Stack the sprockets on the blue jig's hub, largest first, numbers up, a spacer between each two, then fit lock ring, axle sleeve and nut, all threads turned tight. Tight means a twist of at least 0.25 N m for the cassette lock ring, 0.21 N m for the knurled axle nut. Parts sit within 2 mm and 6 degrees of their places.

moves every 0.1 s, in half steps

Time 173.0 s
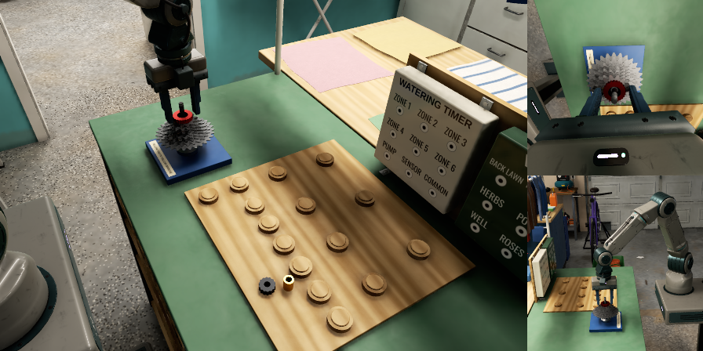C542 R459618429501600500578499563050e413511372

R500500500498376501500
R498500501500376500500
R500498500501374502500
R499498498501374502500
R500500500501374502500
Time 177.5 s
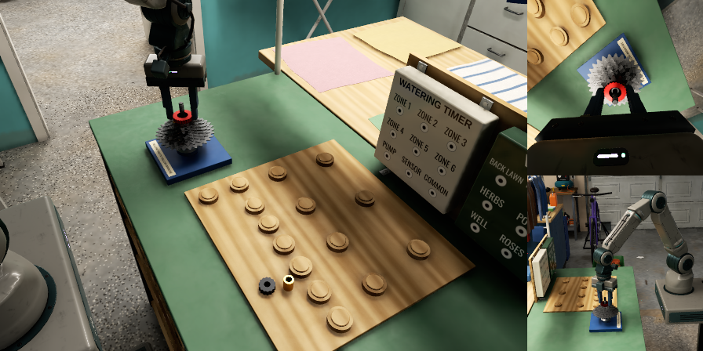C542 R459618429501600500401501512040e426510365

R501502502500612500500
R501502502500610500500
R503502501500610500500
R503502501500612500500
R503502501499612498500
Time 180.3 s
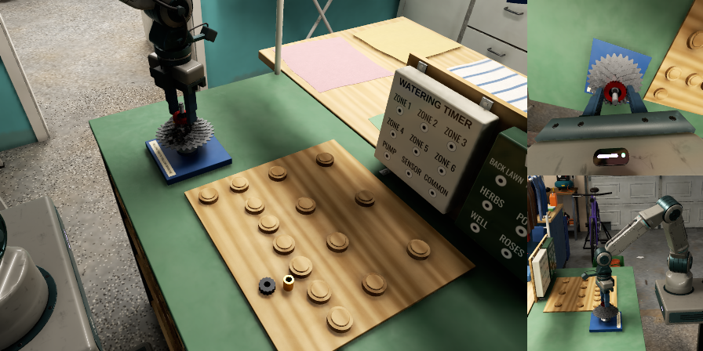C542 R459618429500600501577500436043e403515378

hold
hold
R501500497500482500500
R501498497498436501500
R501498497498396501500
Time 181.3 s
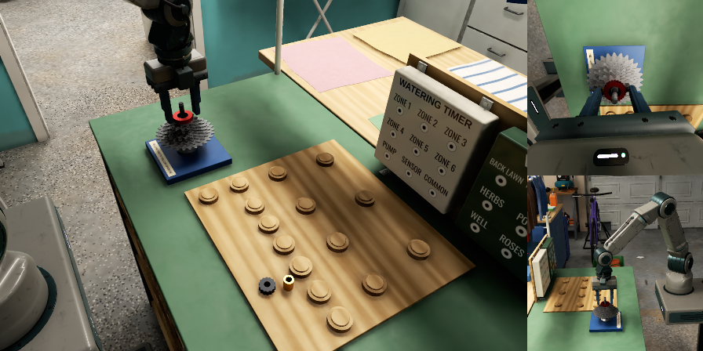C542 R459618429500600500578499563050e412512373

R499500498499374503500
R500500500500374500500
R500500500501374502500
R500498500501374502500
R500500500500376500500
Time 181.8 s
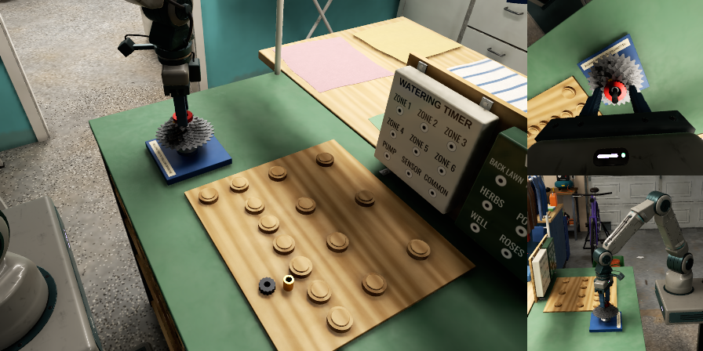C542 R459618429500600500489500599050e418511369

R500500500500376500500
R499500498500374500500e516500491
R500500500501374502500
R500500500500374500500
R500500500500374500500
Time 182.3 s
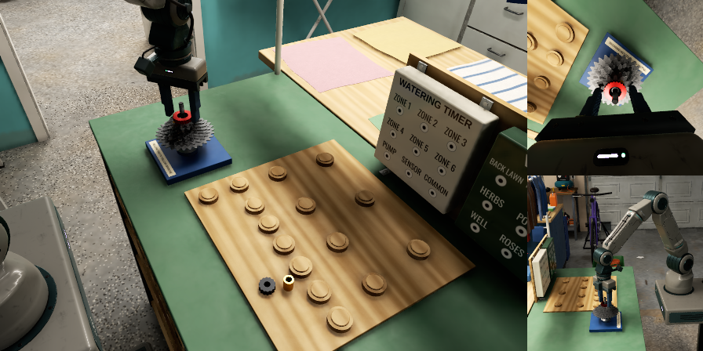C542 R459618429501600500403501525050e423510366

R500500500500374500500
R500500500500374500500
R500498500500374500500
R500498500500376500500
R500500500501376502500
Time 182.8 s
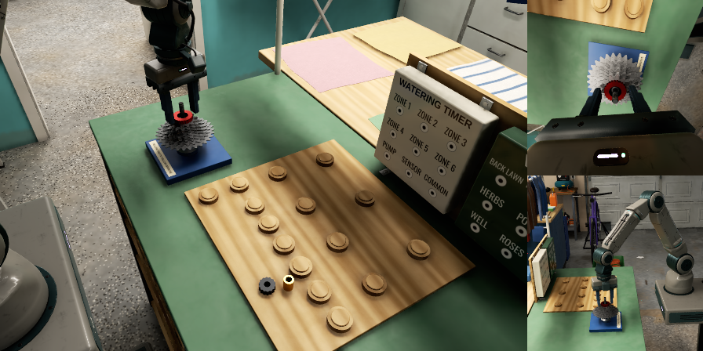C542 R459618429501600500433501425050e429510363

R500500500500374500500
R500500500500374500500
R499498498500374500500e518502490
R500500500501374502500
R500500500500374500500
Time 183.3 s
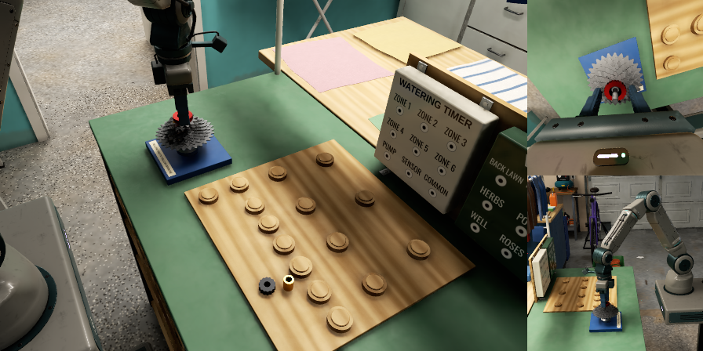C542 R459618429500600500537500407050e435511360

R500500500500374500500
R500502500500374500500
R500502500501394502500
R500502500501438502500
R500500500500478500460
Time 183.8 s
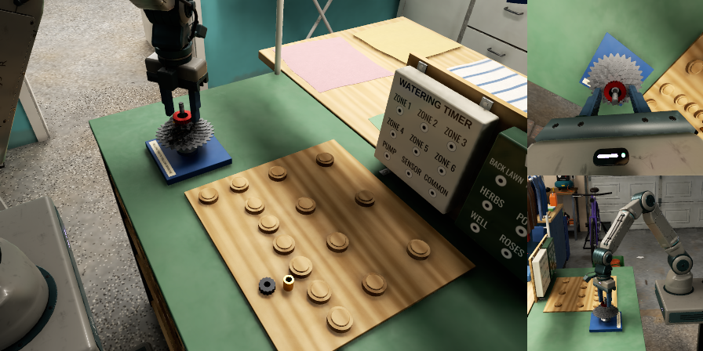C542 R459619429500600500593500464050e442513357

R500500500502498499460
R500500500500502500460
R500500500500502500490
R500500500500500500490
R500500500500500500490
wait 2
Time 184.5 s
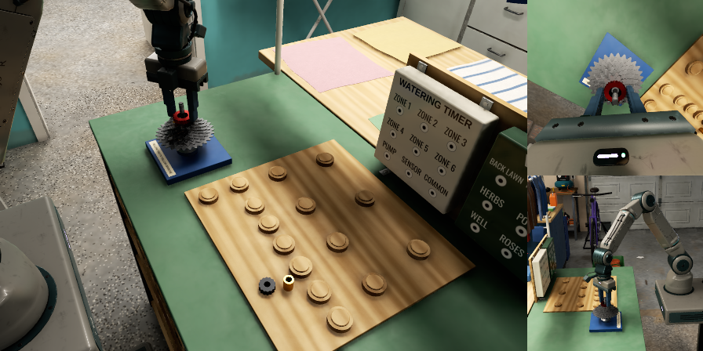C542 R459619429500600500593499464040e441513357

hold
hold
R500500500500544500500
R499500498500586500500
R499500498500610500500
R499500498500610500500
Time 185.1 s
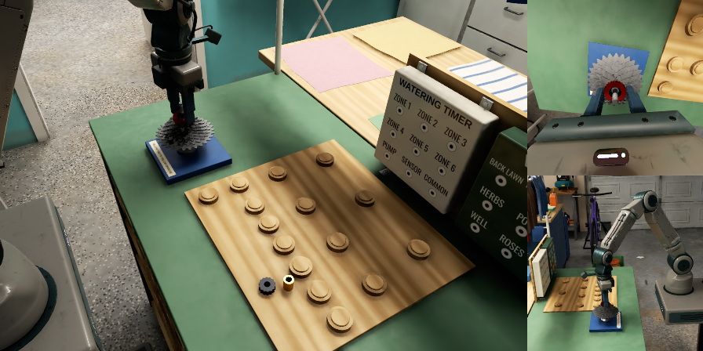C542 R459619429500600500559500419040e438512358

R499500498500612500500
R500500500500612500500
R500500500498612501500
R500500500498610501500
R500502500500610500500
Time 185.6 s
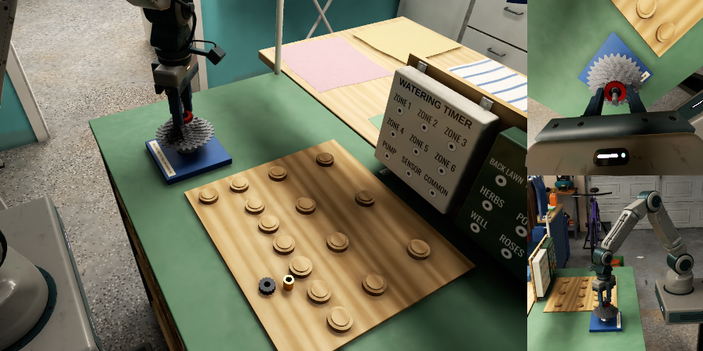C542 R459619429500600500467501406040e432511361

R500502500499612498500
R500502500498612501500
R500502500498610501500
R500502500500610500500
R500502500500612500500
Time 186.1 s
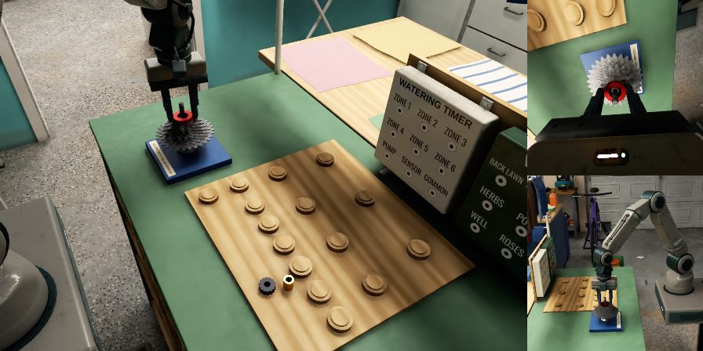C542 R459618429501600500403501475040e427510364

R500502500500612500500
R500502500500612500500
R500502500500612500500
R500502500500612500500
R502502499500610500500
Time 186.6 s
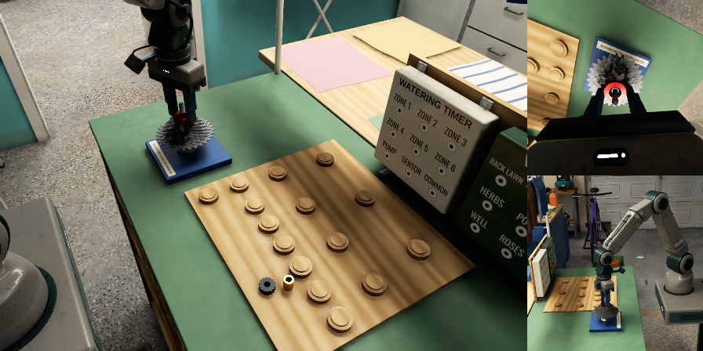C542 R459618429501600500425500566040e422510366

R502502499500610500500
R502502499500612500500
R502502499500612500500
R502502499500612500500
R502502499500612500500
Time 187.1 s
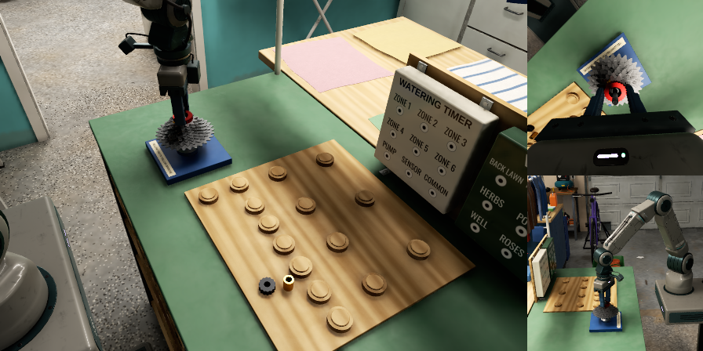C542 R459618429500600500503500600040e418511369

R502502499500612500500
R502502499499610498500
R502502499499610498500
R502502499500612500500
R504502498500612500500
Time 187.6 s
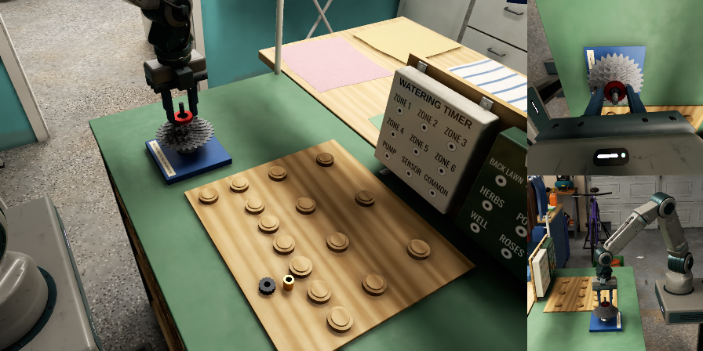C542 R459619429500600501589500546040e413512372

R503502497499612498500
R503502497499610498500e470510521
R501502497499610498500
R501502497499612498500
R503502497499606498500e460516528
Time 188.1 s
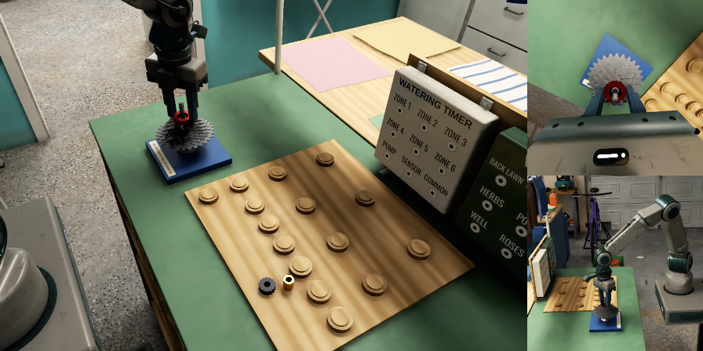C542 R459619429500600501588500452040e406513377

R501502497499568498500
R501502497499528498500
hold
hold
R501502497497498499510
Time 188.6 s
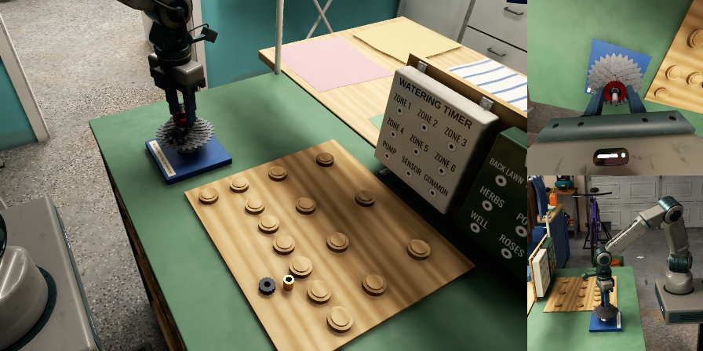C542 R459619429500600501576500435045e402515379

hold
R502500499500492500500
R500498500500452500500
R500498500500406500500
R500498500500378500500
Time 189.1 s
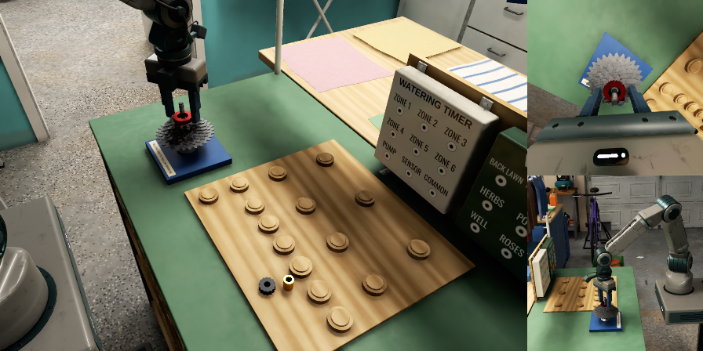C542 R459619429501600500596499473050e404514378

R500498500499374503500
R500498500499374503500
R500498500501374502500
R500500500500374500500
R500500500500374500500e521496487
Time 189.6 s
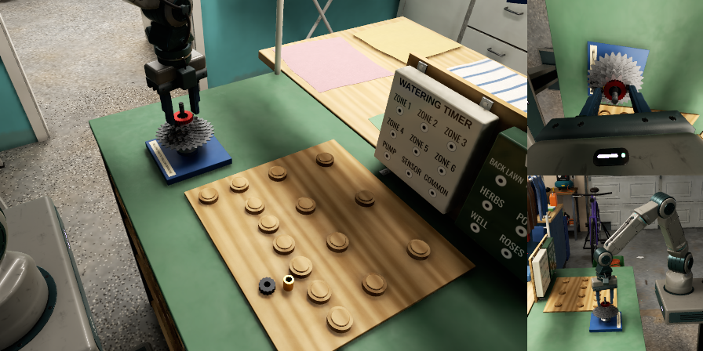C542 R459618429501600500575500566050e412512373

R500500500501374502500
R500500500501376502500
R501500497500376500500
R500500500500374500500
R498500501498374501500
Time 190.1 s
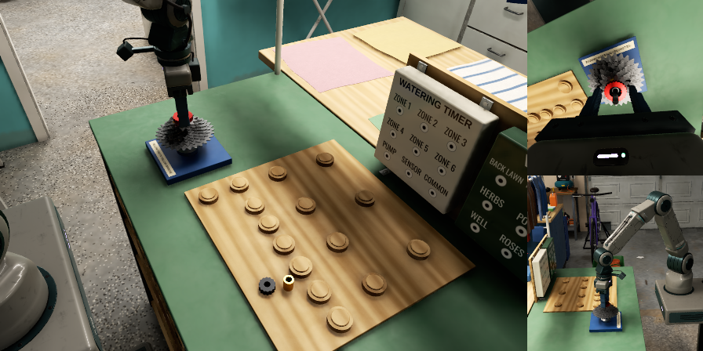C542 R459619429501600500465500594050e418511369

R500498500498374501500
R500500500501374502500
R500500500501374502500
R500500500500374500500
R500500500500374500500e514500492
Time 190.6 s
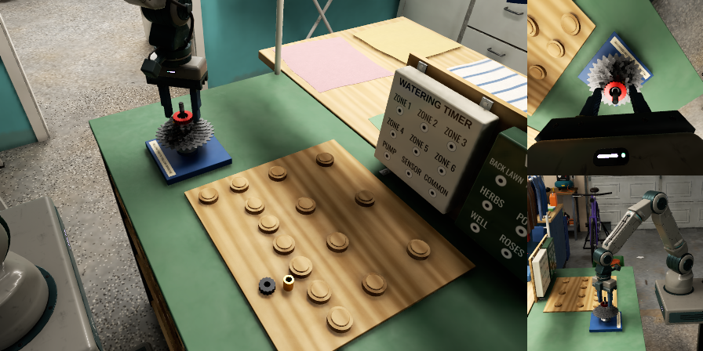C542 R459618429501600500401501511050e424510366

R500500500500374500500
R500500500500374500500
R500500500500376500500
R499500498501376502500
R499500498501374502500
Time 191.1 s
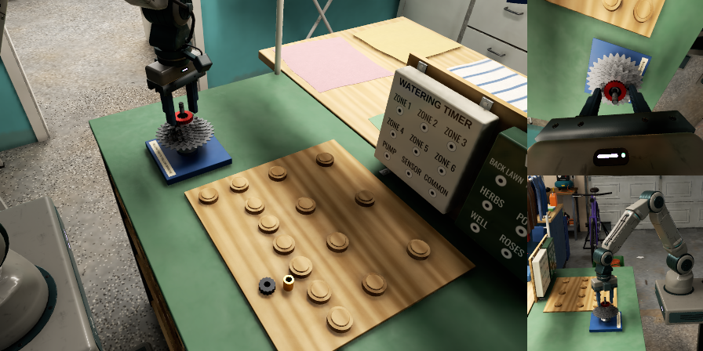C542 R459619429500600500445500417050e429511363

R500498500500374500500
R500498500500374500500
R500498500500374500500
R502500499500374500500
R500500500500374500500e522504491
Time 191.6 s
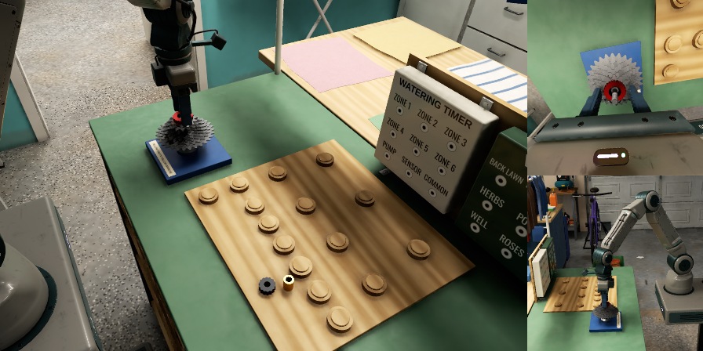C542 R459618429501600500550499413050e435512360

R500502500501374502500
R500502500501382502500
R502502499503424501500
R498500501502468499460
R498500501500494500460
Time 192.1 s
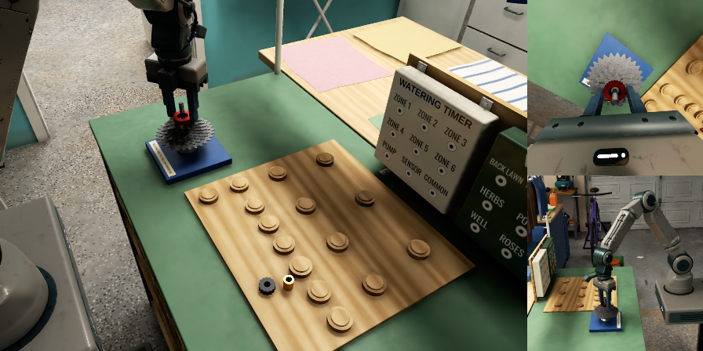C542 R459619429501600500593499464040e440513357

R500500500500500500460
R500500500500502500490
R500500500500502500490
R500500500500502500490
R500500500500500500500
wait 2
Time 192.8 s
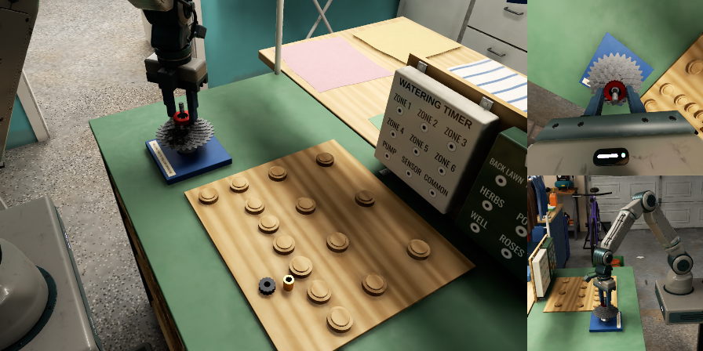C542 R459619429500600500593500463040e440513358

hold
hold
R500500500500544500500
R500500500500588500500
R500500500500612500500
R500502500500612500500
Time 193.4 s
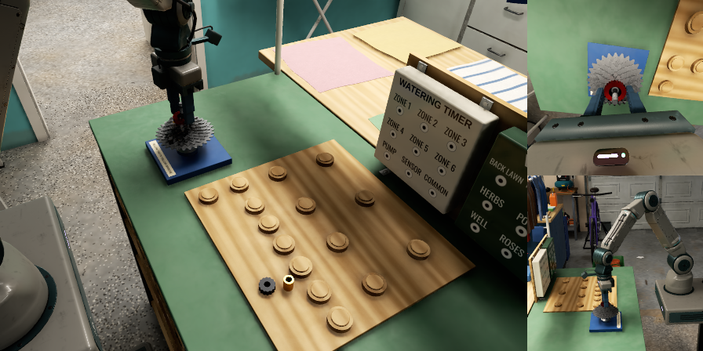C542 R459619429500600500557500418040e437512359

R500502500500612500500
R500502500498614501500
R500502500498614501500
R500502500500612500500
R500502500499612498500
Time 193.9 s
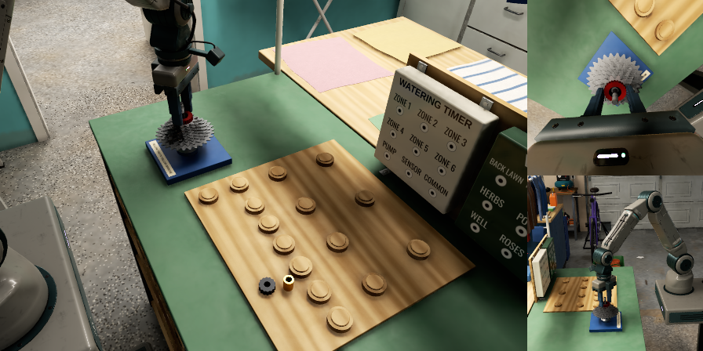C542 R459619429500600501463501407040e431511362

R500502500497614499500
R500502500498614501500
R500502500500612500500
R500502500500612500500
R502502499500614500500
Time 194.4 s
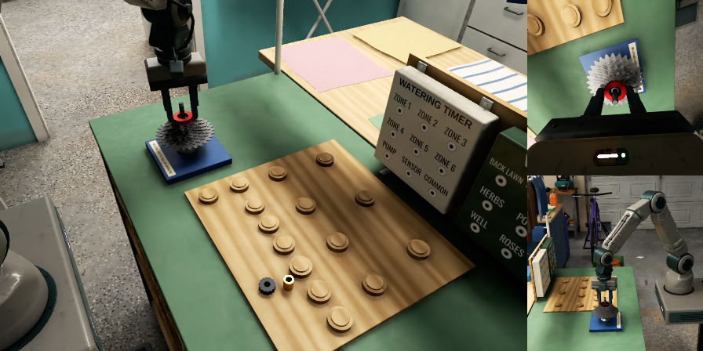C542 R459619429501600500402501480040e426510364

R502502499500614500500
R502502499500614500500
R502502499500612500500
R500502500500612500500
R500502500500614500500
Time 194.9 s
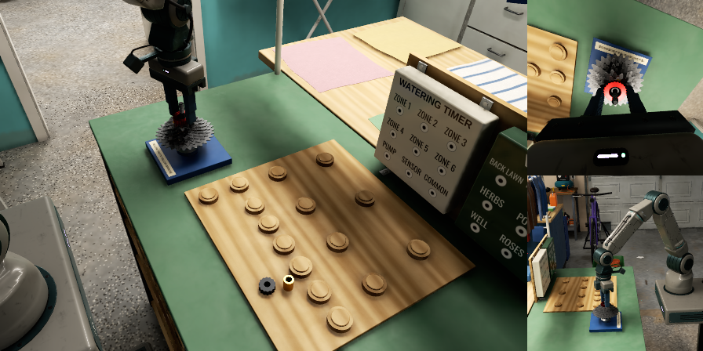C542 R459619429501600500429500571040e422510367

R502502499500614500500
R502502499500614500500
R502502499500612500500
R502502499499612498500
R502502499499612498500
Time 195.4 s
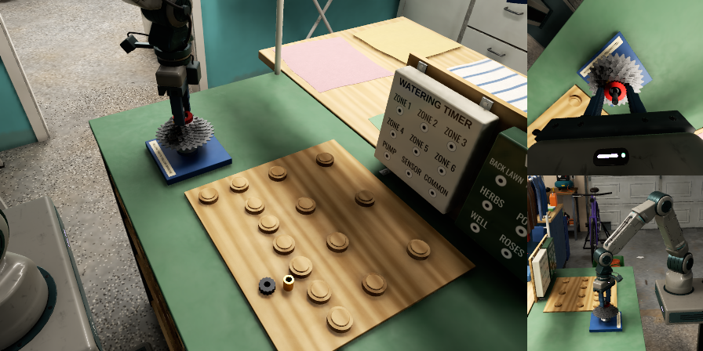C542 R459619429501600500520499598040e417511370

R502502499500614500500
R502502499500614500500
R502502499500614500500
R502502499499612498500e470508521
R502502499499604498500
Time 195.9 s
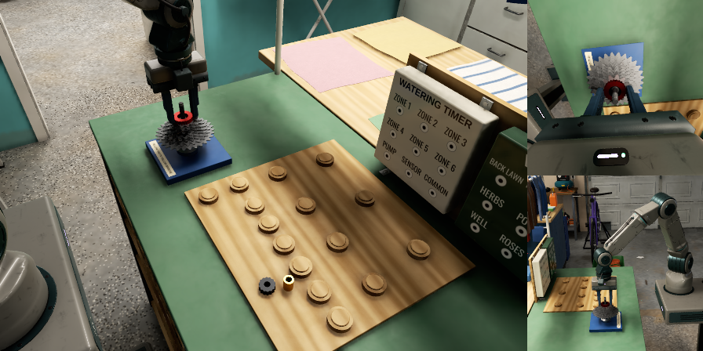C542 R459619429500600500592500538040e411512373

R500502500499596498500
R501502502499582498500
R503502501499570498500
R503502501501558497500
R503502501501546497500
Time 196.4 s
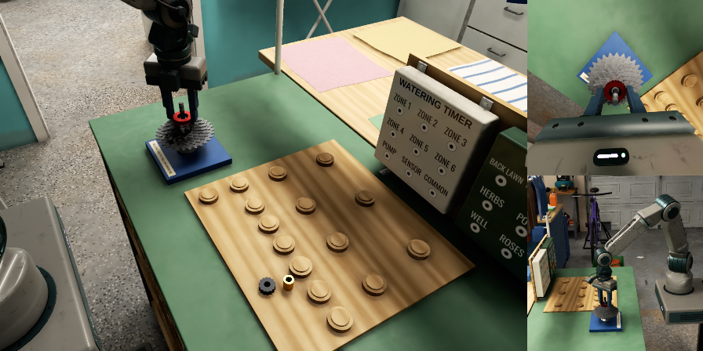C542 R459619429501600500597499477041e406513377

R502502499500532500500
hold
hold
R502502499500502500510
R502502499500502500509
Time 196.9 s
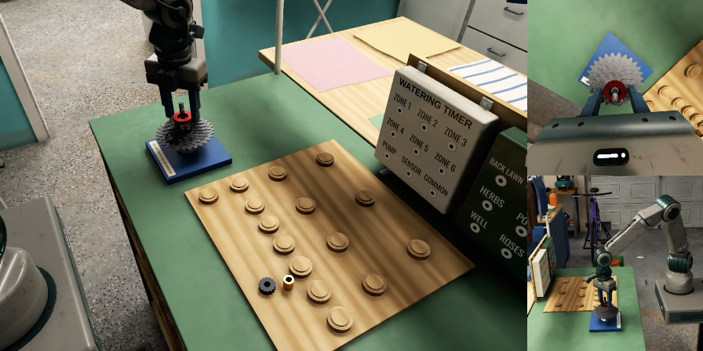C542 R459619429500600500595500468050e405514377

hold
hold
R500496500
R500478500
R501458497500500500477
R505442491
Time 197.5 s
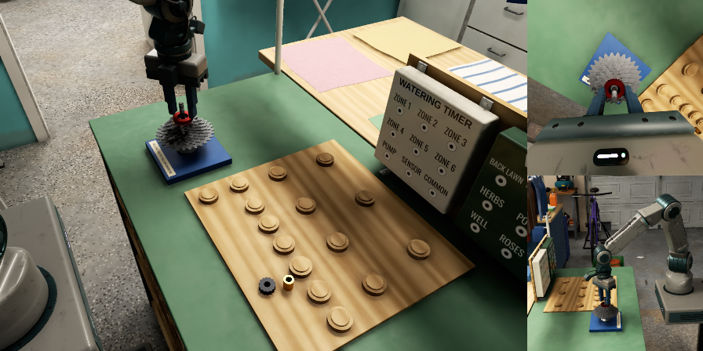C542 R459615429500600500594500467026e405513376

R513438479500498500500
R523454462500484500500
R535476444500466500500
R549500421500444500500
R559514403500428500500
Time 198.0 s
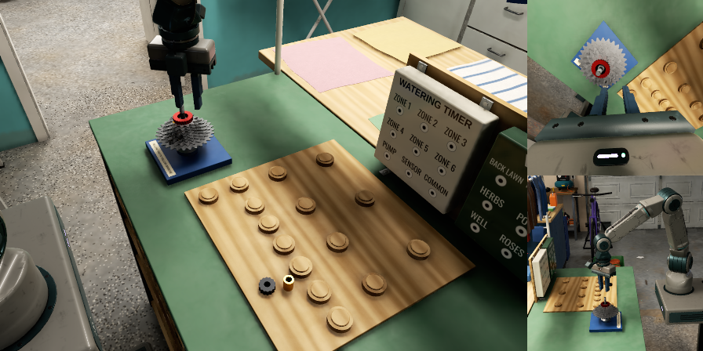C542 R466606417500600500599500488026e408507365

R562520395500418500500
R559520399498416501500
R557520404498414501500
R555520409498414501500
R557520408500414500500
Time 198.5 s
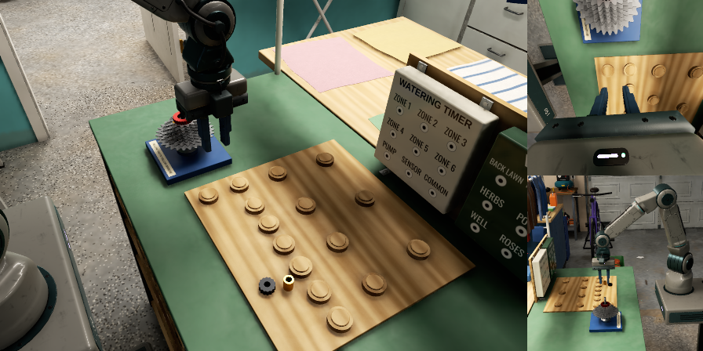C542 R479611395500600500586500551026e417505355

R555520409500414500500
R555518409500414500500
R555518409498414501500
R556520407498414501500
R557522404500414500500
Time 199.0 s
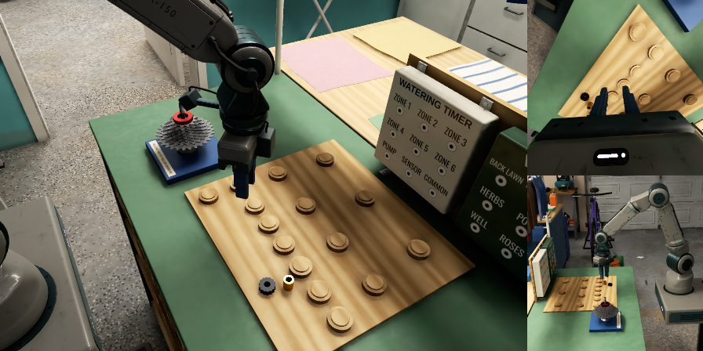C542 R494616369500600500520500598026e427505350

R560522401500414500500e548512486
R560522401500418500500e553516486
R554528412500430500500
R543534427500446500500
R530544448500468500500
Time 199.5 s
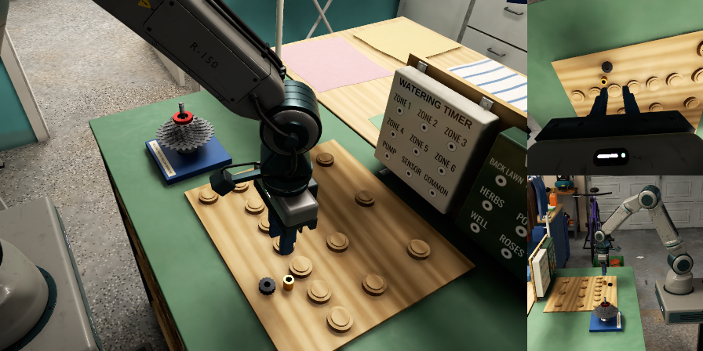C542 R508623346500600501458500591026e440509346

R518552466500486500500
R510550483
R505540491499498498500
R501522497
R500508500
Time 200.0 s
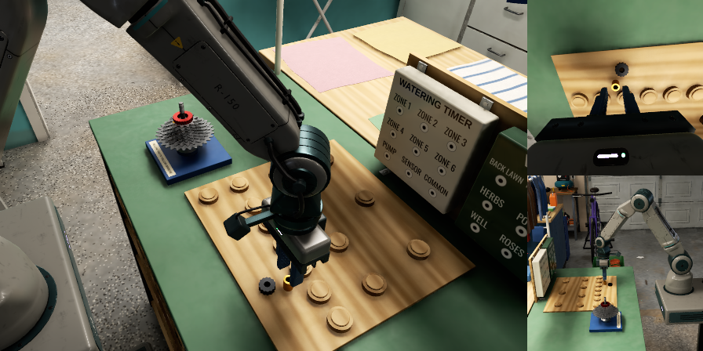C542 R511633341501600500452500588026e448513346

hold
hold
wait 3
R500510500
R500520500
R498528501
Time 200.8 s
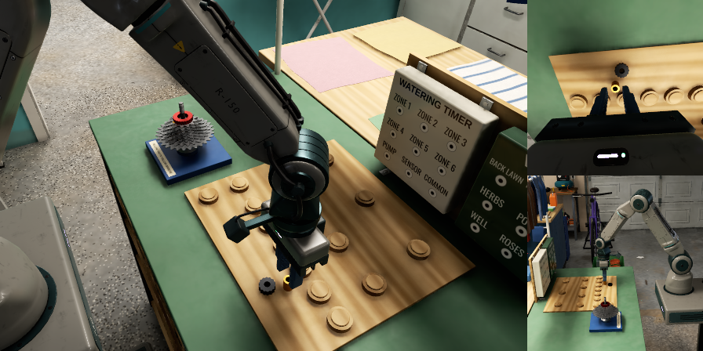C542 R511635341501600500452500588026e450514347

R498526501
R500522500
R500514500
R500506500
hold
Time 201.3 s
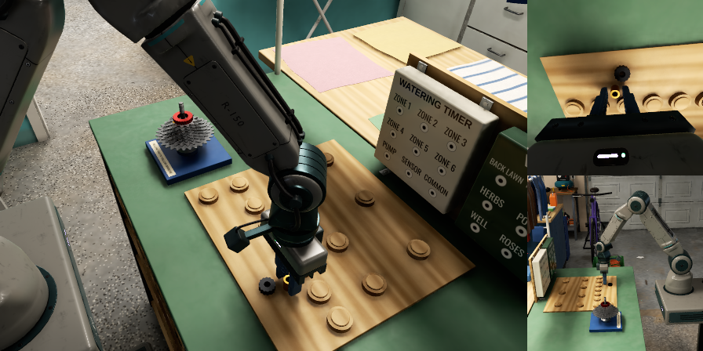C542 R510640341501600500452500588026e452516347

hold
R500500500500500500483
hold
hold
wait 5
R500480500
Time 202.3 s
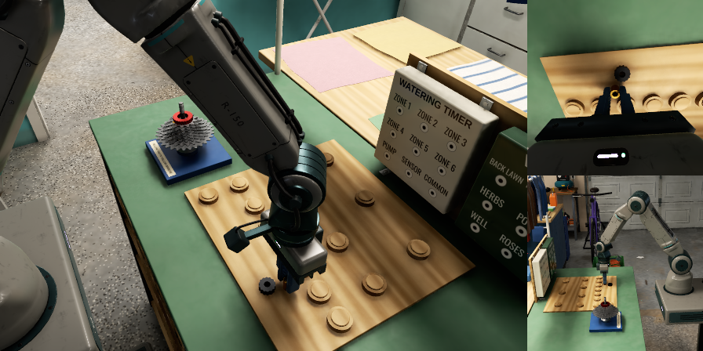C542 R510640341501600500452500588016e452516347

R500456500
R503418501
R501390502
R500370504
R492366512
